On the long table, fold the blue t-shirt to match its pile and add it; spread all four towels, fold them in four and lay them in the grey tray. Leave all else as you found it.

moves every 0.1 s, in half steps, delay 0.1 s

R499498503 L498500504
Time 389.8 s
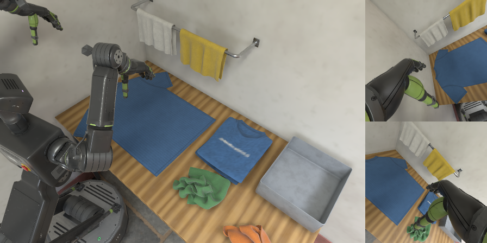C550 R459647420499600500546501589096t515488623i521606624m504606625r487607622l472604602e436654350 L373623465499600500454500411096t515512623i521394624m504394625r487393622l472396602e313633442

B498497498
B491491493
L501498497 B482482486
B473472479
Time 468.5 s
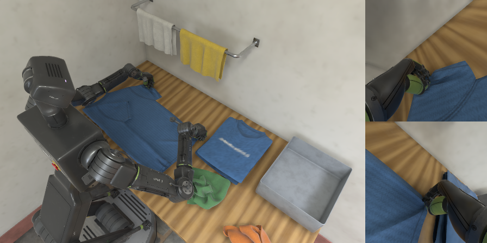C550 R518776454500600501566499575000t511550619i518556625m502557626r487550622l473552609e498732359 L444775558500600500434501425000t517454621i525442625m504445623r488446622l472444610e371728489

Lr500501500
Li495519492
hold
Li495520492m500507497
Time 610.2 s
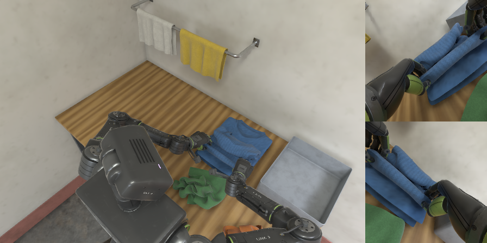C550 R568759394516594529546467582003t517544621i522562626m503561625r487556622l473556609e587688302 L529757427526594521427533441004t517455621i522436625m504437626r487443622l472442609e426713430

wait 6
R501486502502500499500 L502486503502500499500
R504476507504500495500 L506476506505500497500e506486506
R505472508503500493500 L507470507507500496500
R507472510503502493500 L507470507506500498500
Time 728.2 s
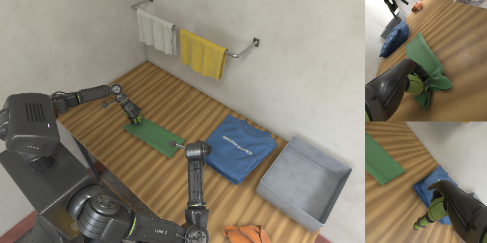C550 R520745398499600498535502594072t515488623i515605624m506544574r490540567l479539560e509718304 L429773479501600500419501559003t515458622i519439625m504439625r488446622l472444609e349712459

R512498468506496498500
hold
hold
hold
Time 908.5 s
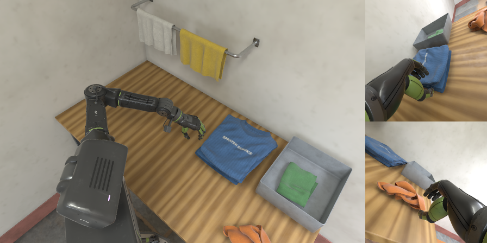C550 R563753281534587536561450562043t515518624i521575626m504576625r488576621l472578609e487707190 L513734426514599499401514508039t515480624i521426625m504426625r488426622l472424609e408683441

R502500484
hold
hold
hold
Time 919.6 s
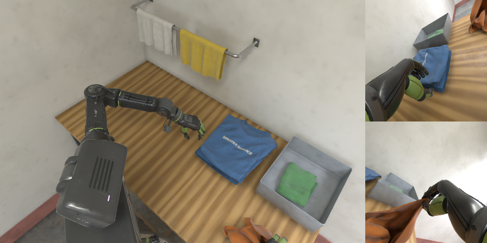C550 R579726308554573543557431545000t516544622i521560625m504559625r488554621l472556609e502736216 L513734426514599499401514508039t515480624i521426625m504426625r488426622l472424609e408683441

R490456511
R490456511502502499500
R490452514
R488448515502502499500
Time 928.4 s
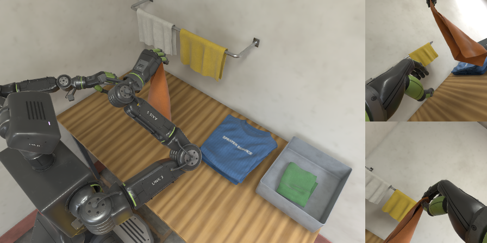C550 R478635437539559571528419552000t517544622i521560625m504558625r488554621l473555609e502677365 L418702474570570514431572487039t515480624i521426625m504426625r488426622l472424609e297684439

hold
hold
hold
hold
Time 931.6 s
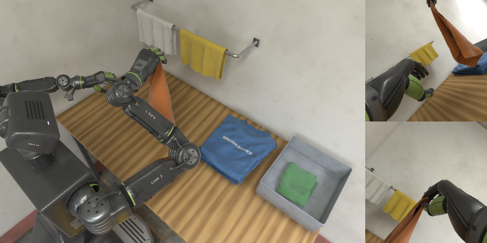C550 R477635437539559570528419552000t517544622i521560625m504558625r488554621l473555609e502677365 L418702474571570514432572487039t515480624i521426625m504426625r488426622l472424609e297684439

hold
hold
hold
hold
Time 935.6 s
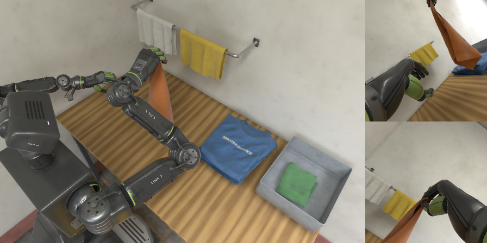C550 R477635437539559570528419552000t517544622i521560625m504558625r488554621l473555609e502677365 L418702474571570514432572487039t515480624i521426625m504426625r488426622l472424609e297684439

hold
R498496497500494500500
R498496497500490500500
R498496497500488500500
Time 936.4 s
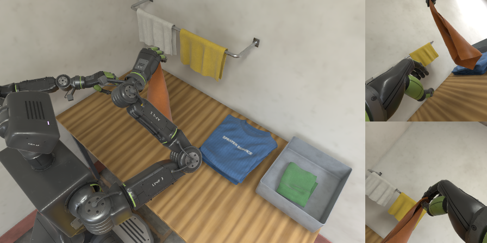C550 R476634438528560575520420556000t517544622i521560625m504558624r488554621l473555609e504680363 L418702474571570514432572487039t515480624i521426625m504426625r488426622l472424609e297684439

R498496497499484498500
R498496497500484500500
R497496499500482500500
R497496499500480500500
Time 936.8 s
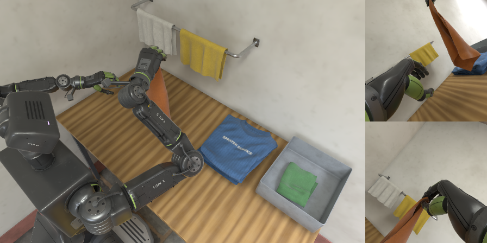C550 R475634438520560577514420558000t517544622i521560625m504558624r488554621l473555609e505683361 L418702474571570514432572487039t515480624i521426625m504426625r488426622l472424609e297684439

R497496499500480500500
R497496499500480500500
R497496499500478500500
R497494499500476500500
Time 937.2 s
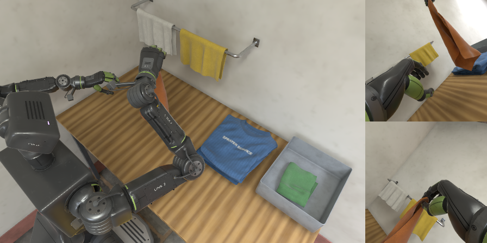C550 R474634439506560579503420560000t518544622i521560625m504558624r488554621l473555609e506685359 L418702474571570514432572487039t515480624i521426625m504426625r488426622l472424609e297684439

R497496499499476498500
R496496501499476498500
R496496501499474498500
R497494502500474500500
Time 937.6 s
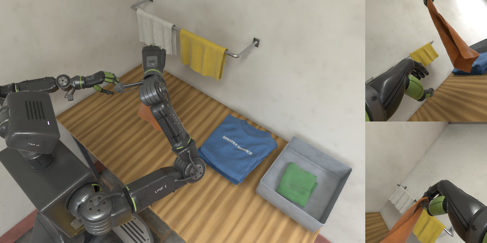C550 R472633440492561579491421561000t518544622i521560625m504557624r488554621l473555609e507686358 L418702474571570514432572487039t515480624i521426625m504426625r488426622l472424609e297684439

R497496502500474500500
R496496501500474500500
R496494501500474500500
R497494502497474499500m500497499
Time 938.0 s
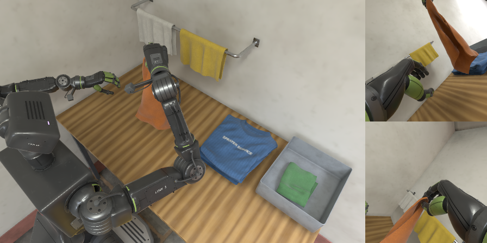C550 R471633441476561575480421558000t518544622i521560625m504557624r488554621l473555609e506687359 L418702474571570514432572487039t515480624i521426625m504426625r488426622l472424609e297684439

R497496502497472499500
R497496502500474500500
R497496502500474500500i499488496
R497496502499476498500
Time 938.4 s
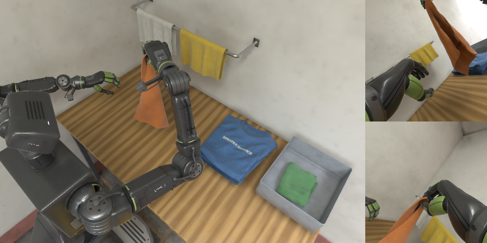C550 R470632442464562569469422554000t518544622i521560625m504557624r488554621l473555609e504686362 L418702474571570514432572487039t515480624i521426625m504426625r488426622l472424609e297684439

R497496502499476498500m500497499r500499500
R494496502499476498500e492484513
R494494502498478501500e497476507
R497496502498480501500
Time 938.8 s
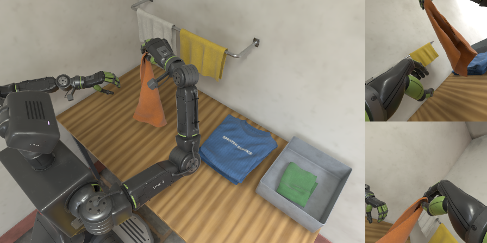C550 R468632443452563561459422548000t519544622i521560626m504556624r488553621l473555609e502683365 L418702474571570514432572487039t515480624i521426625m504426625r488426622l472424609e297684439

R498496501500480500500
R497498502499480498500
R497496502499482498500
R497496502499482498500
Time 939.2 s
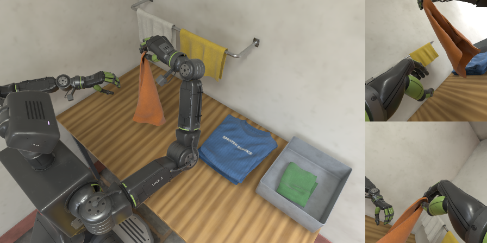C550 R467632444443564552453423542000t519544622i521560626m504556624r488553621l473555609e499679368 L418702474570570514432572487039t515480624i521426625m504426625r488426622l472424609e297684439

R496496501500484500500
R497496499500484500500
R497496499499486498500
R497496499499486498500
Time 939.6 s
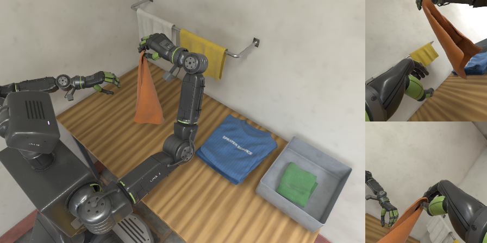C550 R466631445437564544447423536000t519544622i521560626m504556624r488553621l473555609e496675371 L418702474571570514432572487039t515480624i521426625m504426625r488426622l472424609e297684439

R497496499500486500500
R497498499498486501500
R497496499500488500500
hold
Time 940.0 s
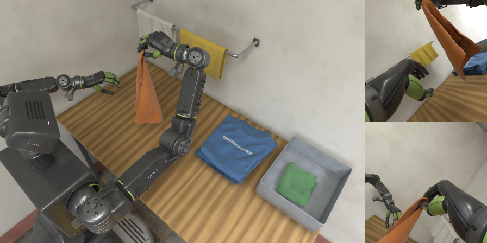C550 R465631445433564537444423531000t519544622i521560626m504555624r488553621l473555609e493670374 L418702474571570514432572487039t515480624i521426625m504426625r488426622l472424609e297684439

R499498496500498500500
hold
hold
hold
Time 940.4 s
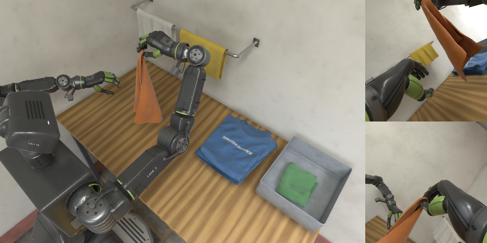C550 R465631445432564536444423530000t519544622i521560626m504555624r488553621l473555609e493670374 L418702474571570514432572487039t515480624i521426625m504426625r488426622l472424609e297684439

hold
hold
hold
hold
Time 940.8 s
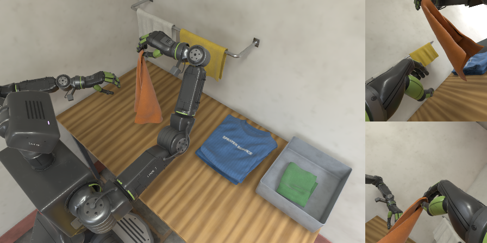C550 R465631445432564536444423530000t519544622i521560626m504555624r488553621l473555609e493670374 L418702474571570514432572487039t515480624i521426625m504426625r488426622l472424609e297684439

hold
hold
hold
hold
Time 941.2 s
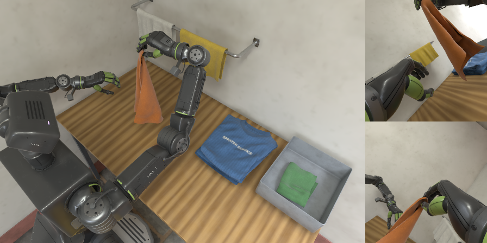C550 R465631445432564536444423530000t519544622i521560626m504555624r488553621l473555609e493670374 L418702474571570514432572487039t515480624i521426625m504426625r488426622l472424609e297684439

hold
hold
hold
hold
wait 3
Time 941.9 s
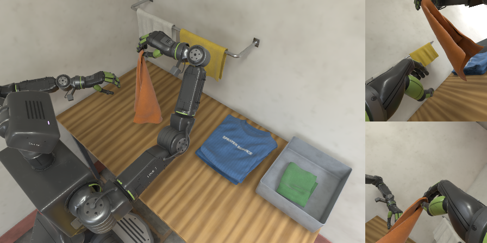C550 R465631445432564536444423530000t519544622i521560626m504555624r488553621l473555609e493670374 L418702474571570514432572487039t515480624i521426625m504426625r488426622l472424609e297684439

L499494496501502502500
L502494496504502502500
L504494495505502504500
L504494495505504504500
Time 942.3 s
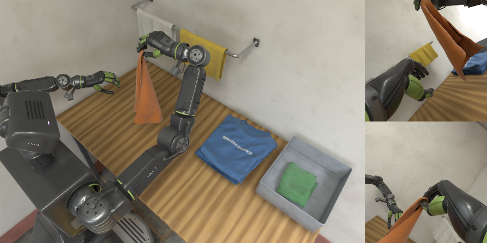C550 R465631445432564536444423530000t519544622i521560626m504555624r488553621l473555609e493670374 L418702474570570514430571489039t515480624i521426625m504426625r488426622l472424609e297683440

L505492492505506504500
L507492493506506506500
L509492492506506506500
L511494491506506506500
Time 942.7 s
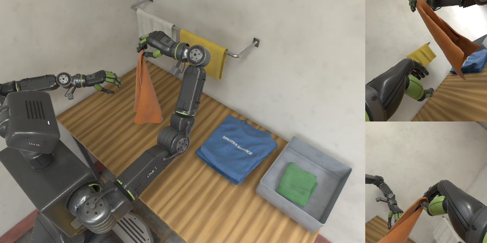C550 R465631445432564536444423530000t519544622i521560626m504555624r488553621l473555609e493670374 L419701474567572514427569495039t515480624i521426625m504426625r488426622l472424609e299681441

L512492490506508506500
L516492487506508506500
L517492486506508506500e515486516
L519494485506510506500e518488520
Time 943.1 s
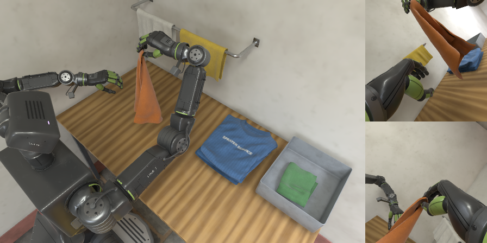C550 R465631445432564536444423530000t519544622i521560626m504555624r488553621l473555609e493670374 L423700472565575513424565503039t515480624i521426625m504426625r488426622l472424609e302678444

L519494485506510506500
Re498500501 L521494484503510505500e519512518
Re499498503 L522494483503510505500e522522519
R501498497e500498500 L524498482502512503500e523528521
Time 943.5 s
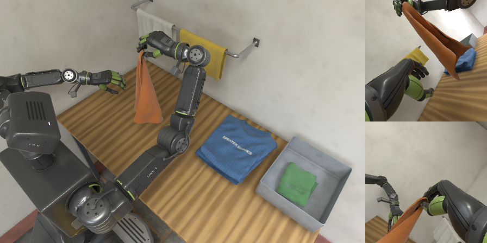C550 R465631445432564536444423530000t519544622i521560626m504555624r488553621l473555609e493670374 L426700470564576512423563509039t515480624i521426625m504426625r488426622l472424609e305678447

Re502494499 L527496482504512502500e528530520
L528498484503510501500e528534520
Re498498501 L523498487500508500500e525536517
L516498492499506498500e522534512
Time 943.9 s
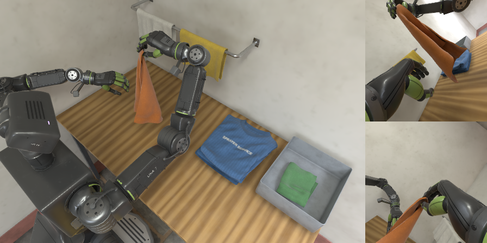C550 R465631445432564536444423530000t519544622i521560626m504555624r488553621l473555609e493670374 L431700467563577508423562515039t515480624i521426625m504426625r488426622l472424609e310684451

L511498495e517530508
L509500499499502498500e513536506
L504498502496500498500e511538502
L500500507495498496500e509538499
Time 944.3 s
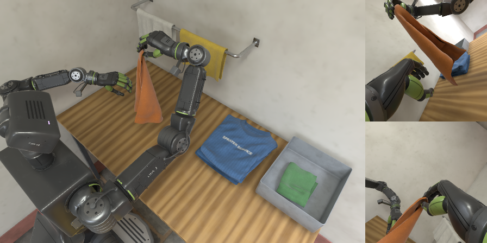C550 R465631445432564536444423530000t519544622i521560626m504555624r488553621l473555609e493670374 L433700467564576505424563516039t515480624i521426625m504426625r488426622l472424609e312691452

L495502510495494496500e506540494
L491506515494492499500e505542492
L486508519494492499500e501536490
R499498496 L481508522494492499500e498538487
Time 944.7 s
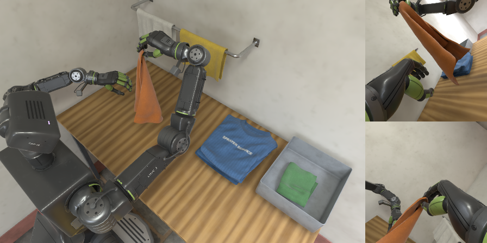C550 R465631445432564536444423530000t519544622i521560626m504555624r488553621l473555609e493670374 L431702471565576505424565510039t515480624i521426625m504426625r488426622l472424609e312699450

L478508521494490499500e497534485
L475510524494488499500e492534481
L472512523494488499500e492532481
L472512523496488501500e492528481
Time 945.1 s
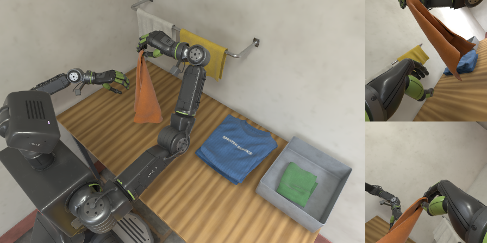C550 R465631445432564536444423530000t519544622i521560626m504555624r488553621l473555609e493670374 L426704477566575507425566501039t515480624i521426625m504426625r488426622l472424609e311706446

L472512523496488501500e493524483
L473510520496490501500e491520482
L473510518497490502500e493516486
L475508514497490502500e493512486
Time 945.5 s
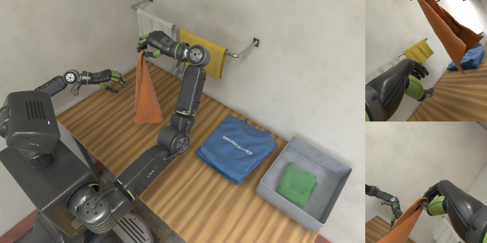C550 R465631445432564536444423530000t519544622i521560626m504555624r488553621l473555609e493670374 L420707482565575510425566492039t515480624i521426625m504426625r488426622l472424609e309710442

L479508511497492502500e495510489
L482506509498494501500e493508490
L487504506498496501500e496506493
L491500501e498504497
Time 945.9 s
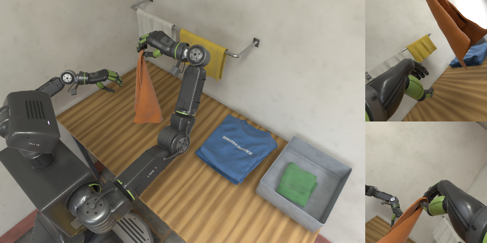C550 R465631445432564536444423530000t519544622i521560626m504555624r488553621l473555609e493670374 L415709485564576512425565486039t515480624i521426625m504426625r488426622l472424609e307712439

Le500502500
hold
hold
L501498497
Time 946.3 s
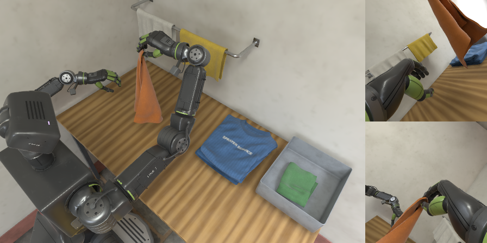C550 R465631445432564536444423530000t519544622i521560626m504555624r488553621l473555609e493670374 L415710486563577511425564486039t515480624i521426625m504426625r488426622l472424609e307712439

hold
Le512520497
Le531550492
Le547566491
Le556570490
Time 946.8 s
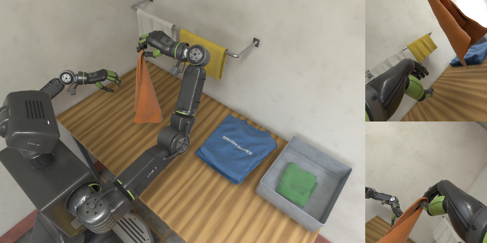C550 R465631445432564536444423530000t519544622i521560626m504555624r488553621l473555609e493670374 L415710486563576511425564486039t515480624i521426625m504426625r488426622l472424609e313721438

Le561566491
Le567560492
L499496496e573556491
Le577548490
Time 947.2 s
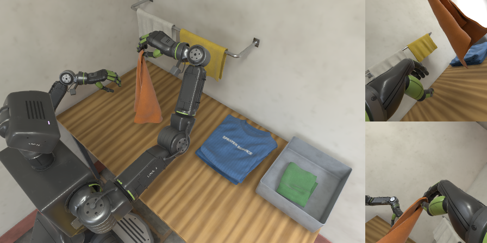C550 R465631445432564536444423530000t519544622i521560626m504555624r488553621l473555609e493670374 L415710486563576511425564486039t515480624i521426625m504426625r488426622l472424609e327734436

Le583542491
Le584536493
L501498497503500501500e587530494
Le578520495
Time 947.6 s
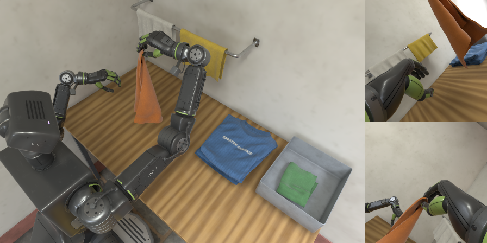C550 R465631445432564536444423530000t519544622i521560626m504555624r488553621l473555609e493670374 L415710486564576512425565486039t515480624i521426625m504426625r488426622l472424609e345743433

hold
hold
hold
hold
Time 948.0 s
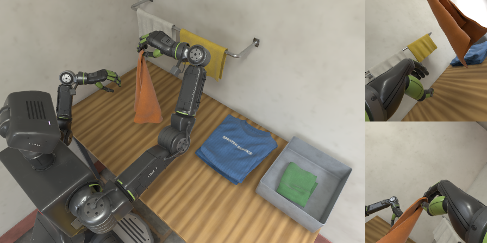C550 R465631445432564536443423530000t519544622i521560626m504555624r488553621l473555609e493670374 L415710486563576512425564486039t515480624i521426625m504426625r488426622l472424609e350744433

hold
L502496496
L503496493497500499500
R502498496500502500500 L503496491492498498500
R502498496500504500500 L504498488488498496500
